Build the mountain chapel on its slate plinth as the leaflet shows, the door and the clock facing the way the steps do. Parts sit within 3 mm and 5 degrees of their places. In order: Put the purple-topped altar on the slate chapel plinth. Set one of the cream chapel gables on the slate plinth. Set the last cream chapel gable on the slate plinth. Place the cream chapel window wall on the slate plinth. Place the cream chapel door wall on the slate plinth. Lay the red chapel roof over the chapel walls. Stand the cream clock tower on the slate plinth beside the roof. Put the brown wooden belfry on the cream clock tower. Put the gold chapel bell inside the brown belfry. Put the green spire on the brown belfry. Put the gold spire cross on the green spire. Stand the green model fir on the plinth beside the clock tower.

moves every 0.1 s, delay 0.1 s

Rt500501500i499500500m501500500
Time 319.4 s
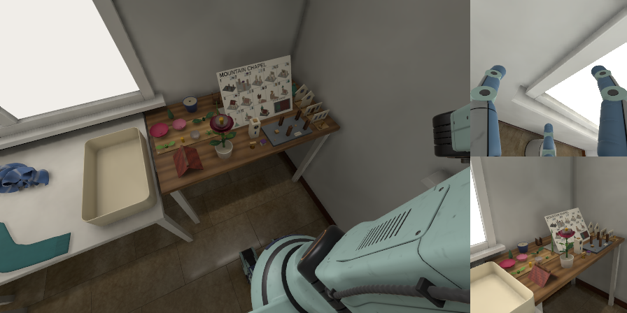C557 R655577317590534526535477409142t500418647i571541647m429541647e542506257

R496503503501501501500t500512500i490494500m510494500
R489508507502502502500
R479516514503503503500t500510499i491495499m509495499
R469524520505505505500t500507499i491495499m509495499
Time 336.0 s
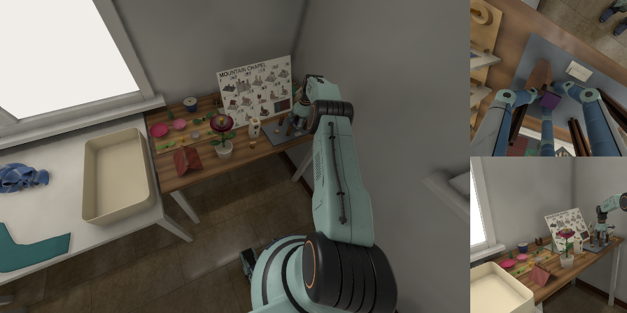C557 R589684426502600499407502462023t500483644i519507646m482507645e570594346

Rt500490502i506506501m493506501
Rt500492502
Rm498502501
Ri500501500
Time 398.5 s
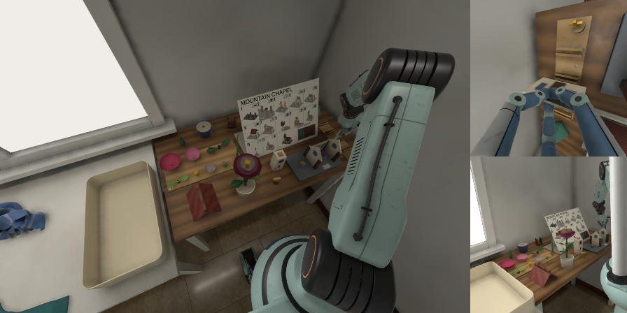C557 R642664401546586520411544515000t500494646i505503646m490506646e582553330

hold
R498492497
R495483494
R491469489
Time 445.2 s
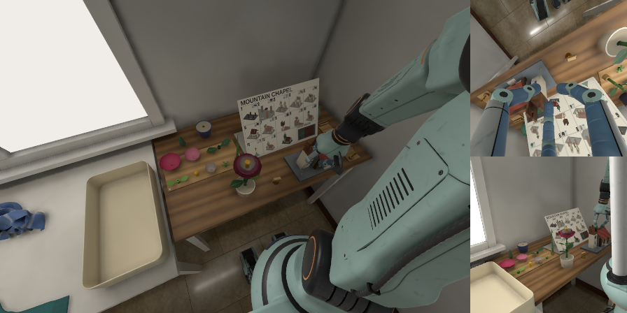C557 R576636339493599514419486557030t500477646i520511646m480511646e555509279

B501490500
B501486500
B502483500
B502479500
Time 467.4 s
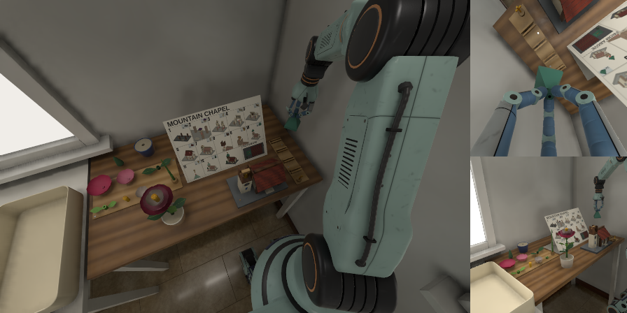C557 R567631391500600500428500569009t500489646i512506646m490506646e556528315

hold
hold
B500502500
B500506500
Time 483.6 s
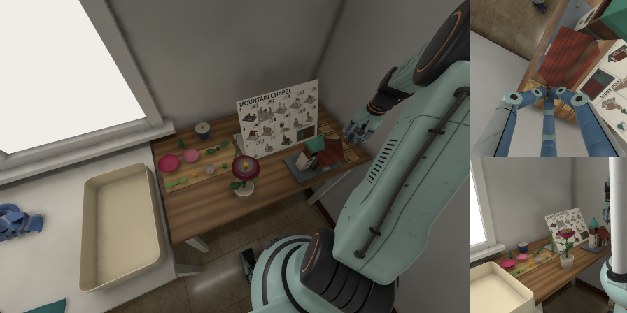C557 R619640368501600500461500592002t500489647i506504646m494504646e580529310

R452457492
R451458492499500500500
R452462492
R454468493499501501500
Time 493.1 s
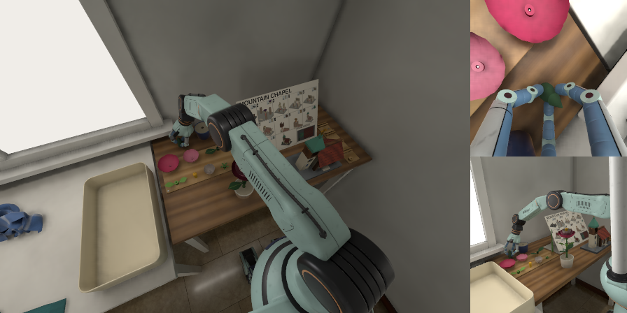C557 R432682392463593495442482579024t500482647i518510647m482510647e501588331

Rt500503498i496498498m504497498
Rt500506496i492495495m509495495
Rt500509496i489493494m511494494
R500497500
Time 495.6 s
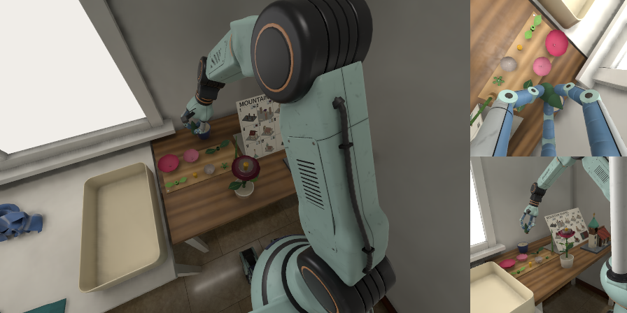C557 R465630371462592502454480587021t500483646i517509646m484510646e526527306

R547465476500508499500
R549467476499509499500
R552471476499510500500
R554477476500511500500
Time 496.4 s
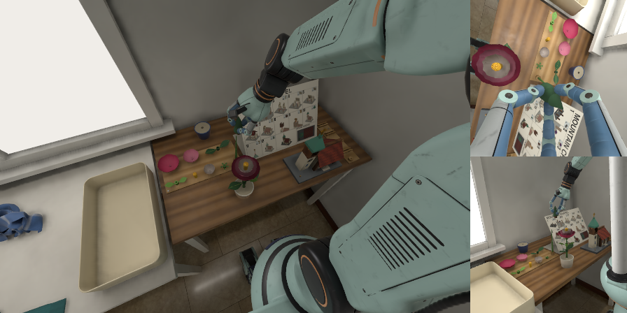C557 R510607351463592514482478596021t500484646i517510646m484510646e549507268

R559513485500513499500
R558521487500513499500
R555529490500513499500
R552534493500512499500
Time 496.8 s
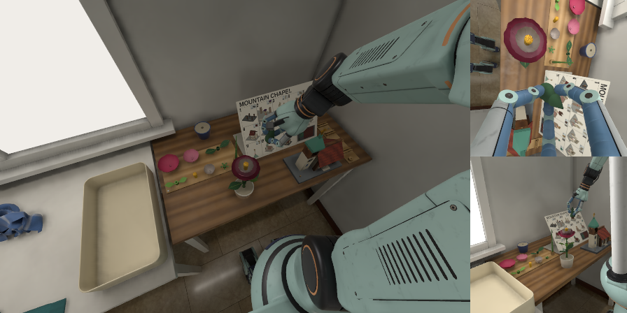C557 R536612344466591522501477597021t500484646i517510646m484510646e549506259

R549540496500511499500
R546545497500510499500
R542549499500509499500
R538551501500508499500
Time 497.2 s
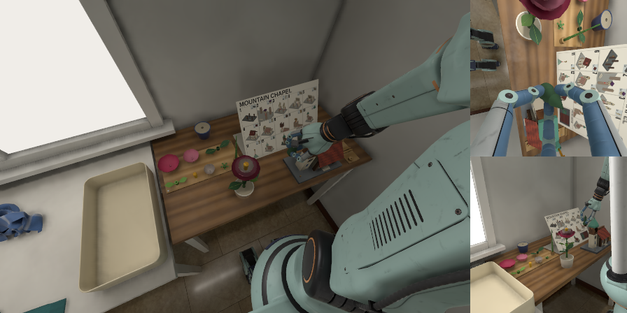C557 R557629342469591528517477596021t500484646i517510646m484510646e552507272

R535553503500507499500
R533555504500506499500
R529554505500505499500
R525551505500504498500
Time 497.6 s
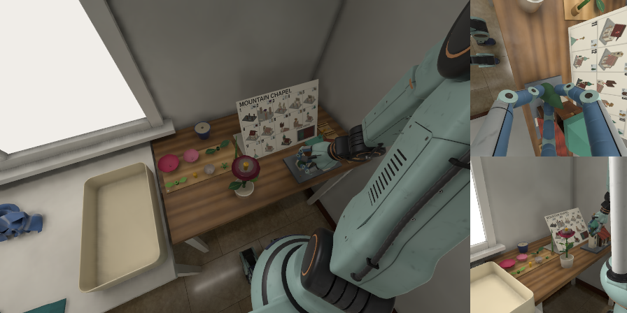C557 R572652343472591531527477593021t500484646i517510646m484510646e566516295

R517543504501503499500
R510534502501502499500
R505523502
R502512501
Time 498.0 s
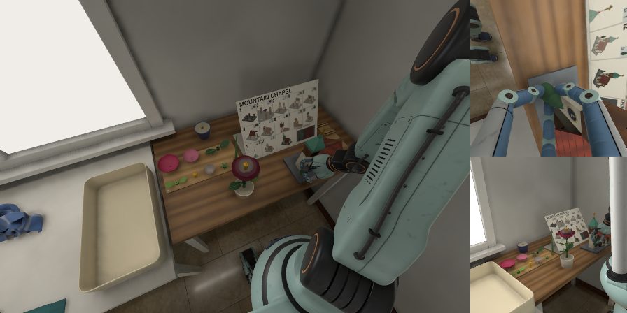C557 R580671345474591532531476592021t500484646i517510646m484510646e579530311

R500505500
R500502500
hold
hold
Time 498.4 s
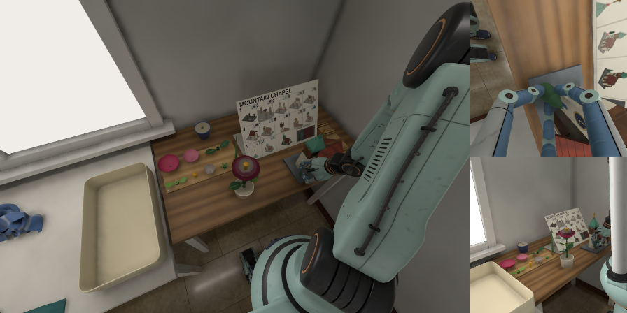C557 R580674345475591533531475592021t500484646i517510646m484510646e580532314

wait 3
R499500501
R498501502501500501500
R499503501
R500505500
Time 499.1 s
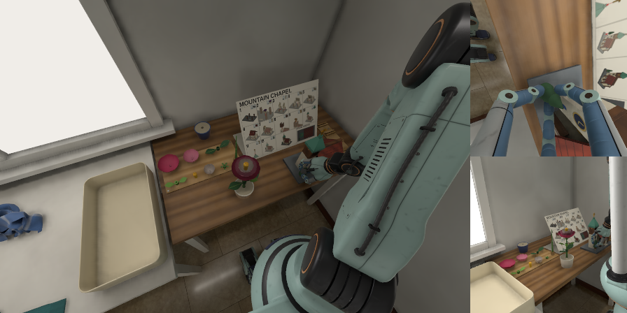C557 R580674346474591533531475592021t500484646i517510646m484510646e580533314

R500506500
R500507500
R500505500
hold
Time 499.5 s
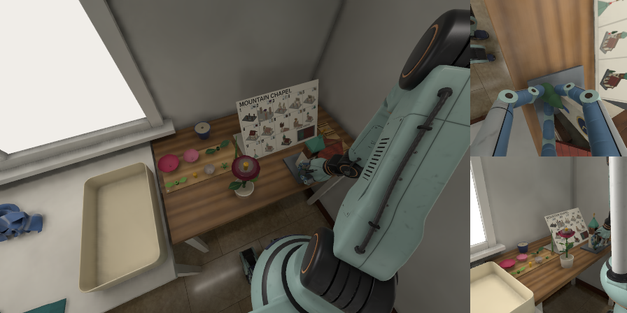C557 R580677346474591534531475592021t500484646i517510646m484510646e582535316

hold
R500503500
R500505500
hold
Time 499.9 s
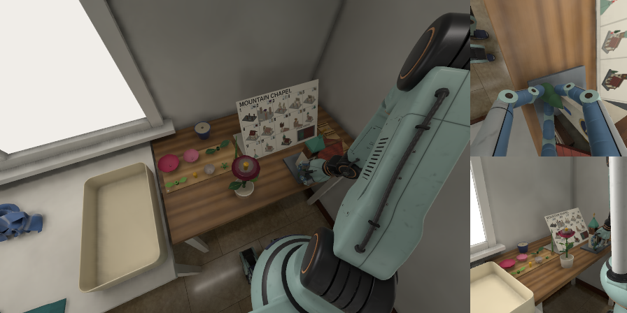C557 R580678346474591534531475592021t500484646i517510646m484510646e582536316

hold
R500502500
hold
Rt500505498i492496496m509496496
Rt500502499i497499499m503499499
Rt500499500i501501500m499500500
Rt500497500i502501500m497501500
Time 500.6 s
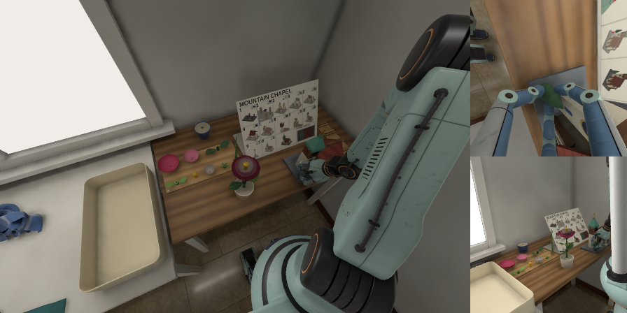C557 R580679346474590534531475592022t500484646i517510646m484511646e582536317

Rt500495500i504502500m495502500
Rt500490500i506504500m492504500
Rt500490500i505503500m495502500
Rt500495500i502501500
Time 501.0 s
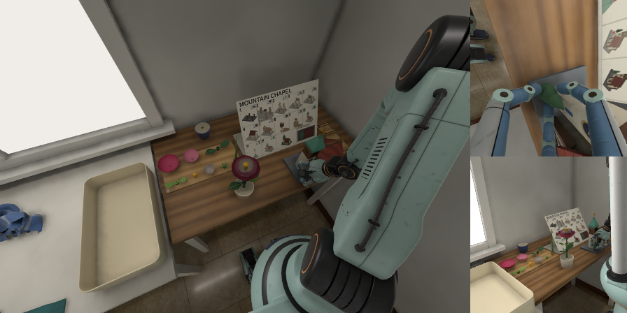C557 R580679346474591534531475592035t500476646i522513646m478513646e582537317

R500499500
R500496499
R501492499m500500501
R503484497
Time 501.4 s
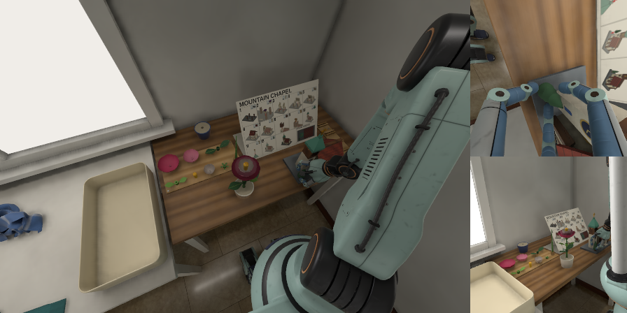C557 R580678345474591534531475592038t500473646i523513646m476513646e582536317

R504476495
R508472490
R513471484
R518475478
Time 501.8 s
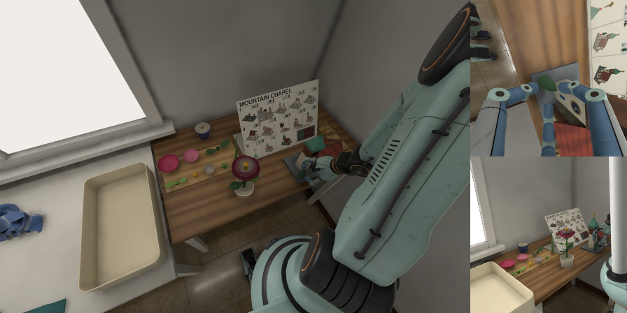C557 R583667342474591534531475592038t500473646i523513646m476513647e580528308

R522480473
R524483472
R523485473
R517490480
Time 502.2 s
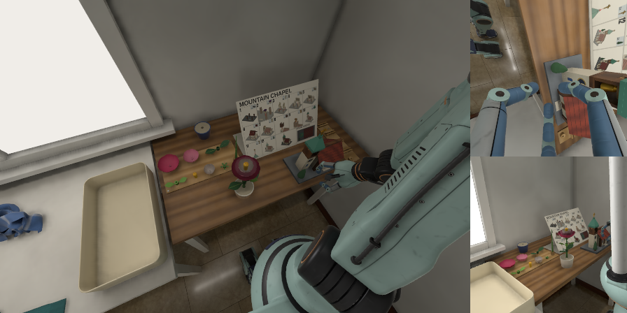C557 R593658330474590534531475592038t500473646i523513646m476513647e581520296

R511494487
R506497494
hold
hold
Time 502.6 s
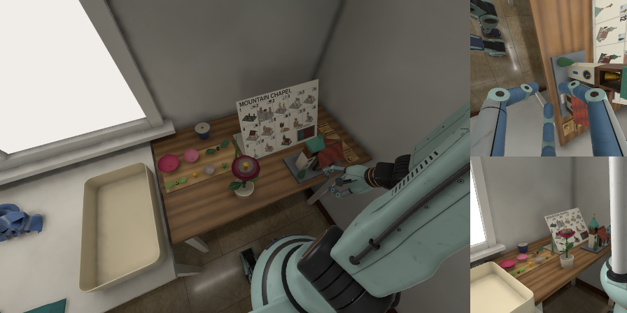C557 R597655325474591534531475592038t500473646i523513646m476513647e583518291

hold
hold
hold
hold
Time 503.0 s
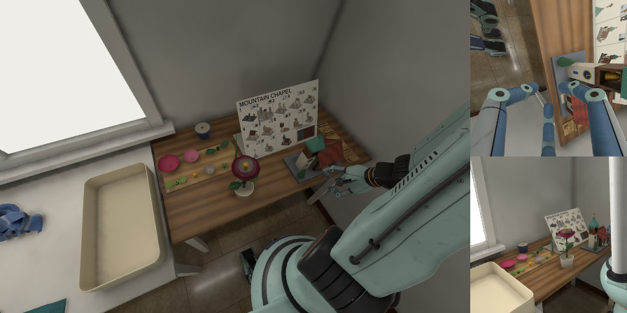C557 R597655325474591533531475592038t500473646i523513646m476513647e583518291

hold
hold
hold
hold
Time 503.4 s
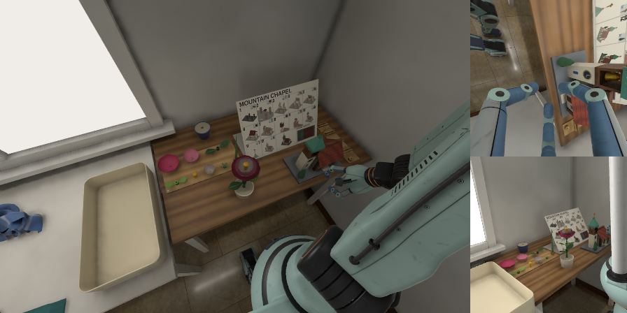C557 R597655325474591533531475592038t500473646i523513646m476513647e583518291

done
